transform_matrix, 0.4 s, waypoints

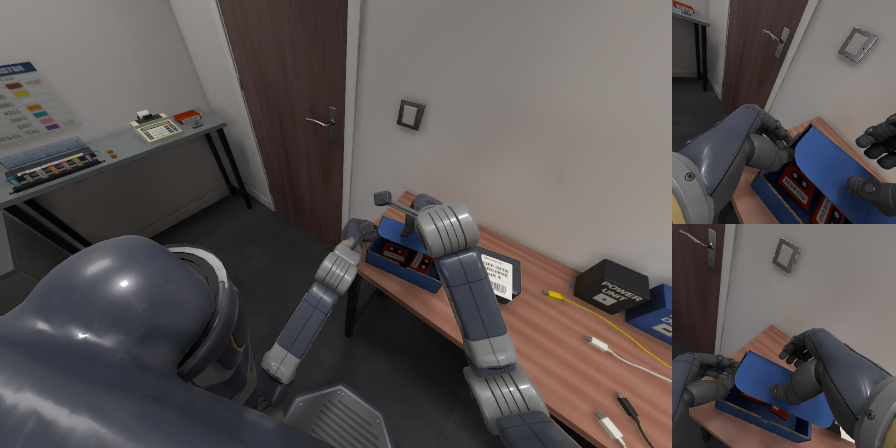R 517 84 187, 21 24 -95, 97 4 22, 40, tips 15 19 125, 21 74 126, 3 75 126, -13 75 122, -28 77 109. L 518 161 111, 74 -45 -49, -52 -85 -1, 4, tips 16 -35 125, 22 -55 126, 4 -53 125, -12 -51 121, -28 -49 109. Base. Camera 100 41 601, 58 35 -74, 52 -86 0
right matrix: -0.091 0.974 0.209 0.517 0.970 0.040 0.238 0.084 0.223 0.224 -0.949 0.187; gripper: 0.040; thumb: 0.015 0.019 0.125; index: 0.021 0.074 0.126; middle: 0.003 0.075 0.126; ring: -0.013 0.075 0.122; little: -0.028 0.077 0.109
left matrix: 0.417 -0.521 0.745 0.518 -0.261 -0.854 -0.451 0.161 0.870 -0.007 -0.492 0.111; gripper: 0.004; thumb: 0.016 -0.035 0.125; index: 0.022 -0.055 0.126; middle: 0.004 -0.053 0.125; ring: -0.012 -0.051 0.121; little: -0.028 -0.049 0.109
base: 0.000 0.000 0.000

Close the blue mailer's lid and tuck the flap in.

right matrix: -0.079 0.975 0.210 0.520 0.972 0.028 0.235 0.084 0.223 0.223 -0.949 0.178; index: 0.021 0.075 0.126; middle: 0.004 0.075 0.126; little: -0.028 0.076 0.109
left matrix: 0.426 -0.529 0.734 0.518 -0.269 -0.849 -0.456 0.159 0.864 -0.003 -0.503 0.106; gripper: 0.008; thumb: 0.016 -0.032 0.125; index: 0.022 -0.058 0.126; middle: 0.004 -0.056 0.125; ring: -0.012 -0.054 0.121; little: -0.028 -0.052 0.109
